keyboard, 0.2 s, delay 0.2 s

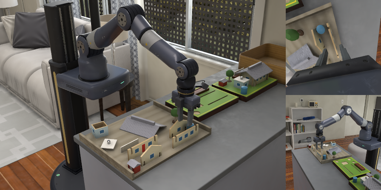R 145 710 1188, -1 100 1, 65 1 -76, 41. Base. Camera 822, -2 44 90, 100 3 0

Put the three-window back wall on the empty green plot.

> d1 f21 x19
